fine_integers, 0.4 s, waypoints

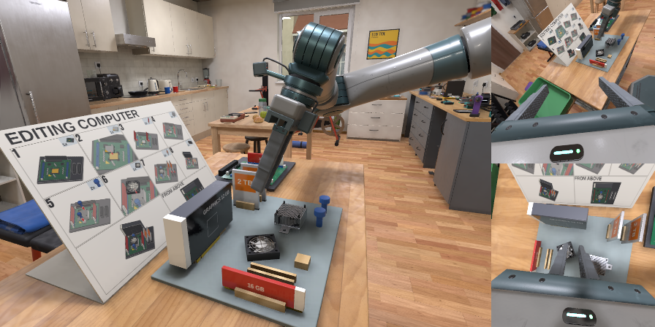R 618 -4 131, 37 11 -92, -20 -96 -19, 26. L 554 482 329, 48 -62 -62, -86 -47 -19, 128. Base. Camera 552 478 337, 19 -93 -32, -98 -19 -3
61775,-380,13062,-29152,3448,-5443,2583,55418,48205,32869,21683,-14249,11941,12800,0,0,0

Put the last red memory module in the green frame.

59593,15982,8226,-30948,3624,-6974,2583,55391,48217,32856,21665,-14254,11977,12800,2,3,2
